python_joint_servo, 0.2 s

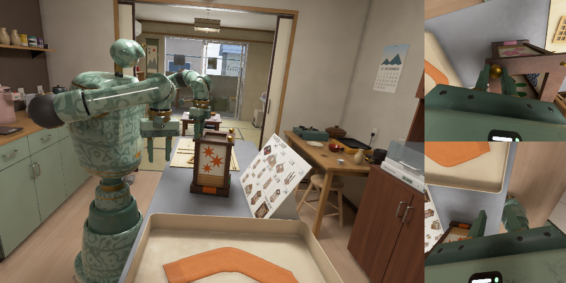R joints 118 75 -96 105 -127 129 43, 419 -418 1120, 0 0 -100, -86 -51 0, 40. L joints 119 -12 -105 58 -93 104 -162, 479 -106 1116, -1 0 -100, 27 96 0, 24. Torso joints 345. Base. Camera 669 -1090 1405, -12 95 -30, 99 15 7
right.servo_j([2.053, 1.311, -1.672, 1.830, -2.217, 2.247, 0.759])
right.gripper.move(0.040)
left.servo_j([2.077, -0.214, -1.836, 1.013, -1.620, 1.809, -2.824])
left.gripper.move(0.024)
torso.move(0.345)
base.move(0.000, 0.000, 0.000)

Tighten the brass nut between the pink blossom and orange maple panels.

left.servo_j([2.074, -0.213, -1.833, 1.012, -1.618, 1.805, -2.824])
left.gripper.move(0.015)
